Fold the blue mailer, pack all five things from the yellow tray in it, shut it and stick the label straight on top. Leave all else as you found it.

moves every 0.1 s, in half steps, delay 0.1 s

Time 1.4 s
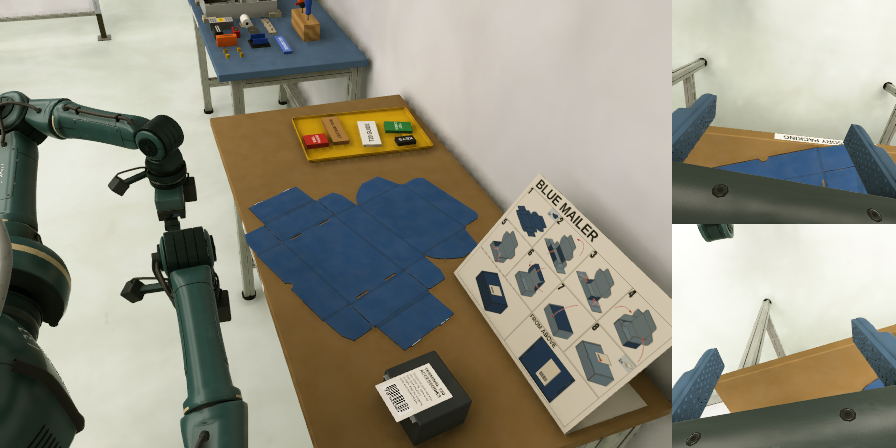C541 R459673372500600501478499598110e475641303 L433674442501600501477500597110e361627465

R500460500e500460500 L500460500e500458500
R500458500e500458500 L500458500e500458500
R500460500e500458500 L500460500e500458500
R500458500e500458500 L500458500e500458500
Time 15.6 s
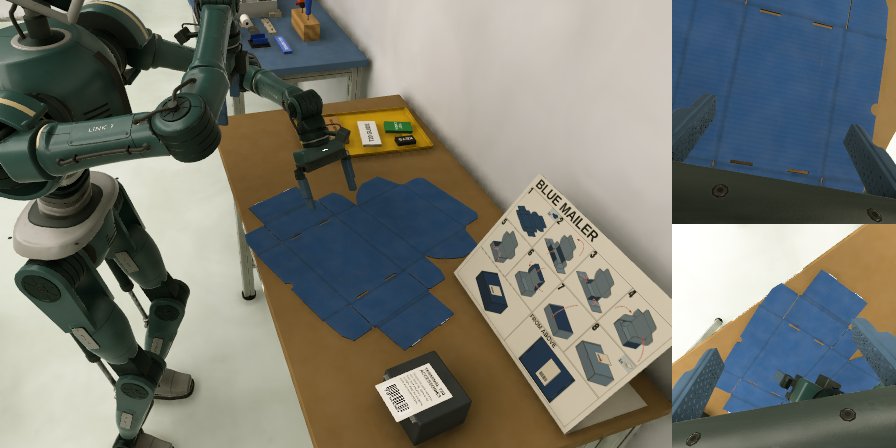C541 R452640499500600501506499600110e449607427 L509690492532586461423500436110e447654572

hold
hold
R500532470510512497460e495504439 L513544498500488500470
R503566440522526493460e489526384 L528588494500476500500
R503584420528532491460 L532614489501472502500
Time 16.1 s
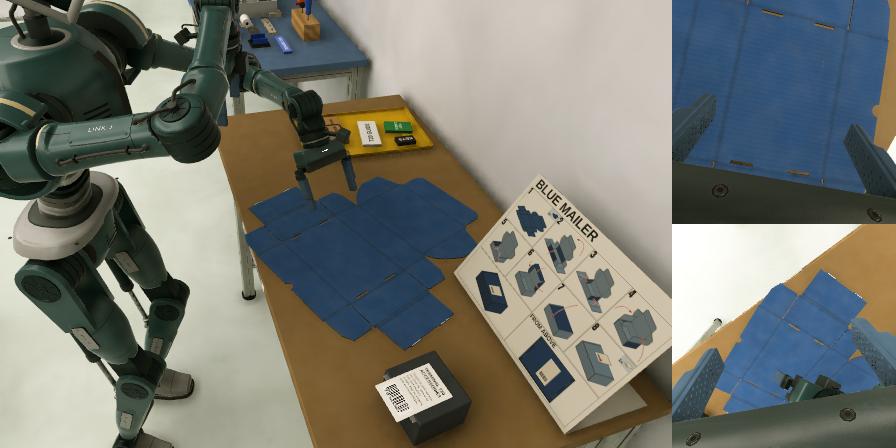C541 R452644495502600505512495599101e448609416 L510696492534587463427500432104e446657570

R503582423527530493460 L528608487500474500500
R499582428527530493467e458580379 L516598491500476500500
R502580429527532493500e443584383 L511578492499480498500e492524479
R508580427526532491500 L507556492e491524474
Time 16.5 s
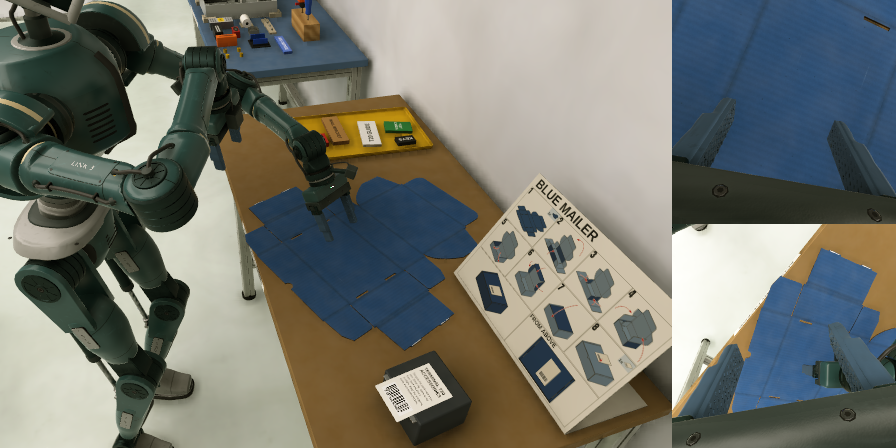C541 R452661479511597524533474591065e439625390 L515717490539587470440499420080e445664562

R517580428526532491500 L506540495e489522478
R531580430527530493500 L501528494500498500500
R543580431527530493500 L503520498
R540582423526532491500
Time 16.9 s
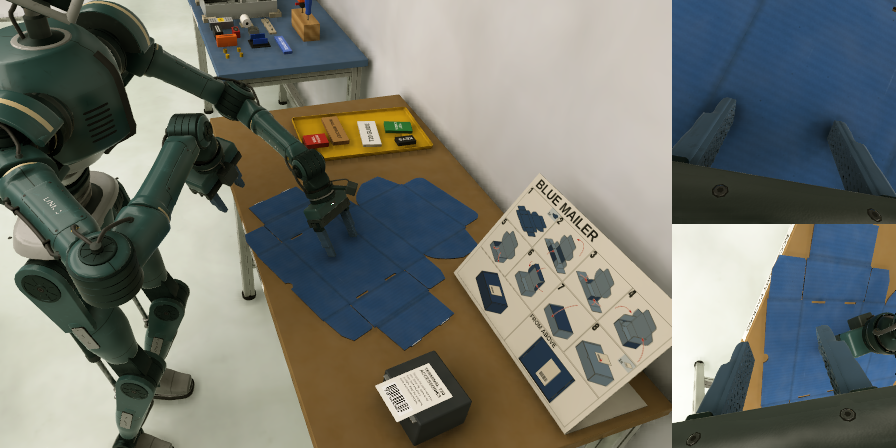C541 R457678464523590538549456575055e420638371 L516724489541586471443500418080e443667559

R528584417526532491500
R508584417527532493500
R494586425528532491500
R478588457526530491500
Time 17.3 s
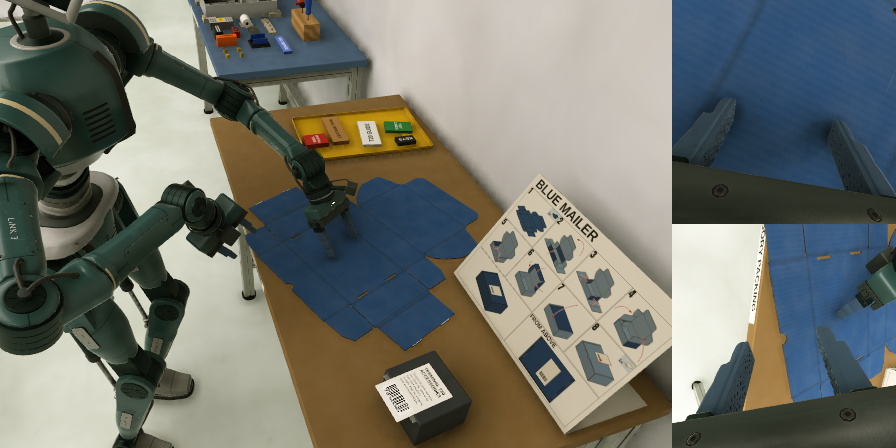C541 R460695448538580547561440552055e397642359 L516724489542586471443500418080e444667559

R467592489524528492500
R475592521520522493500
R499588536514516495500
R513568535
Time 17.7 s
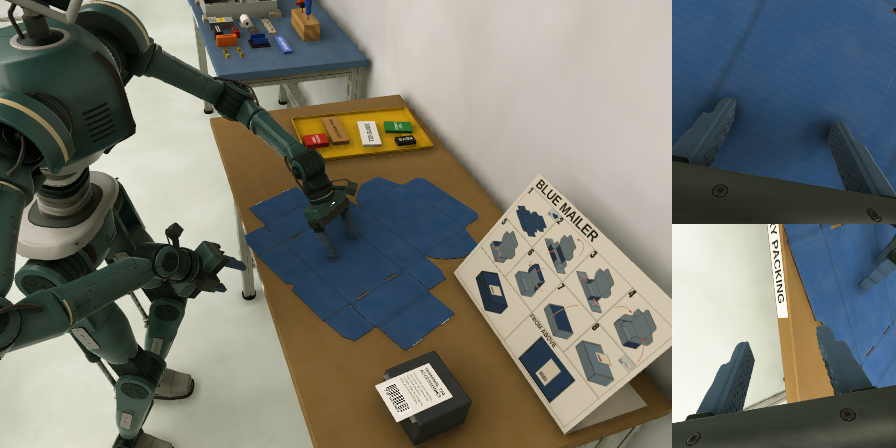C541 R455714447551569551565430530055e390653360 L516724489542586471443500418080e444667559

R512548523e501554524
R508524511500502500500
hold
R503502500
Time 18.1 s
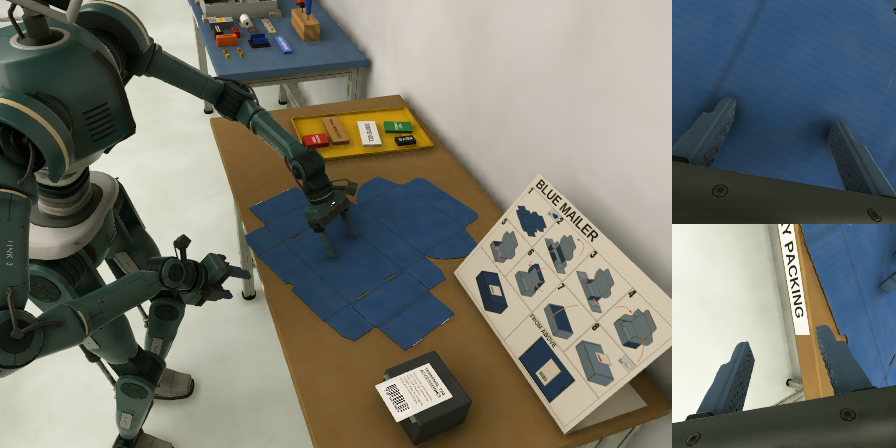C541 R457723451553568550565429527055e390660364 L516724489542586471443500418080e444667559

hold
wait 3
R504502499
hold
hold
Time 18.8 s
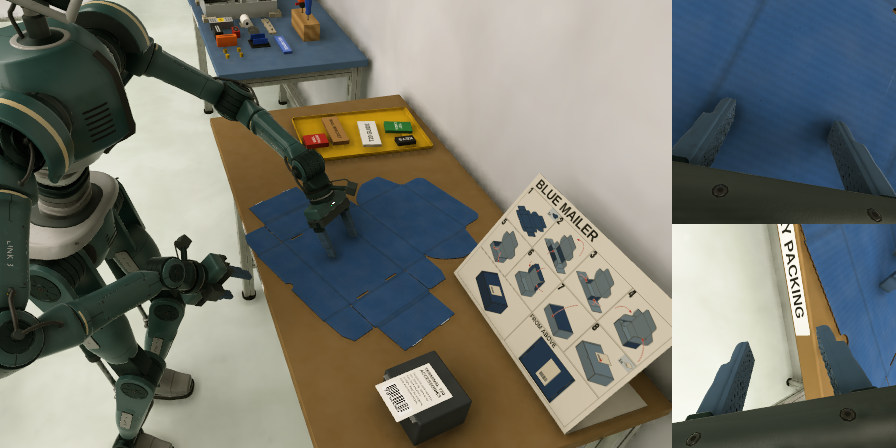C541 R457723451553568550565429527055e390660364 L516724489542586471443500418080e444667559

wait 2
R502500499e496504501 L497516500501502502500
Re491508502 L477516502501506502500
L453516507501512502500
R501498502 L437516512502516503500
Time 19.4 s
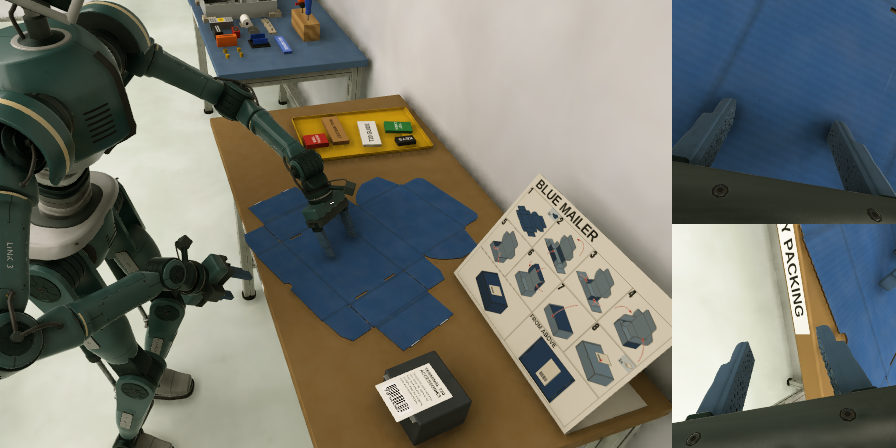C541 R457723451553568550565429527055e389661364 L513724489541586469440500420080e442668562

L435518516502520503500
L441518514502522503500
R502500499 L444518512504522505500
L448518511504522505500
